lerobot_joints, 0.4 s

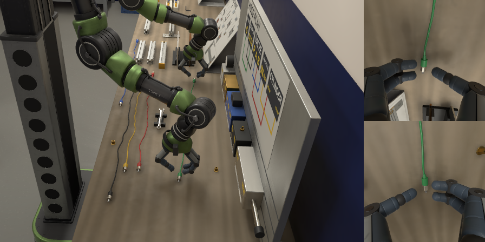R joints 24 9 67 -11 -109 -19, 416 -385 31, 9 -1 -100, 99 -10 9, 25, tips 0 -22 130, 12 21 131, -12 21 131. L joints 3 14 60 -5 -108 -8, 477 245 30, 10 -1 -100, -99 9 -10, 25, tips 0 21 130, 12 -21 131, -12 -21 131. Torso joints 823. Base. Camera 389 -1230 826, 3 81 -58, 100 0 5
{"right_j1.pos": 23.7, "right_j2.pos": 9.3, "right_j3.pos": 66.6, "right_j4.pos": -10.8, "right_j5.pos": -109.1, "right_j6.pos": -18.7, "right_grip.pos": 20, "right_thumb_x.pos": 0.0, "right_thumb_y.pos": -21.6, "right_thumb_z.pos": 129.7, "right_index_x.pos": 11.5, "right_index_y.pos": 20.6, "right_index_z.pos": 130.7, "right_middle_x.pos": -11.5, "right_middle_y.pos": 20.6, "right_middle_z.pos": 130.7, "left_j1.pos": 2.7, "left_j2.pos": 13.7, "left_j3.pos": 60.4, "left_j4.pos": -4.6, "left_j5.pos": -108.0, "left_j6.pos": -7.9, "left_grip.pos": 20, "left_thumb_x.pos": 0.0, "left_thumb_y.pos": 21.3, "left_thumb_z.pos": 129.9, "left_index_x.pos": 11.5, "left_index_y.pos": -20.7, "left_index_z.pos": 130.6, "left_middle_x.pos": -11.5, "left_middle_y.pos": -20.7, "left_middle_z.pos": 130.6, "t1.pos": 822.7, "forward.pos": 0.0, "left.pos": 0.0, "turn_left.pos": 0.0}

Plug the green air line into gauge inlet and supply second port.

{"right_j1.pos": 22.1, "right_j2.pos": 16.0, "right_j3.pos": 51.1, "right_j4.pos": -11.1, "right_j5.pos": -105.4, "right_j6.pos": -15.8, "right_grip.pos": 20, "right_thumb_x.pos": 0.0, "right_thumb_y.pos": -21.8, "right_thumb_z.pos": 130.2, "right_index_x.pos": 11.5, "right_index_y.pos": 20.1, "right_index_z.pos": 130.9, "right_middle_x.pos": -11.5, "right_middle_y.pos": 20.1, "right_middle_z.pos": 130.9, "left_j1.pos": 2.0, "left_j2.pos": 21.9, "left_j3.pos": 42.4, "left_j4.pos": -5.0, "left_j5.pos": -103.5, "left_j6.pos": -7.0, "left_grip.pos": 20, "left_thumb_x.pos": 0.0, "left_thumb_y.pos": 21.2, "left_thumb_z.pos": 129.9, "left_index_x.pos": 11.5, "left_index_y.pos": -20.6, "left_index_z.pos": 130.6, "left_middle_x.pos": -11.5, "left_middle_y.pos": -20.6, "left_middle_z.pos": 130.6, "t1.pos": 822.7, "forward.pos": 0.0, "left.pos": 0.0, "turn_left.pos": 0.0}
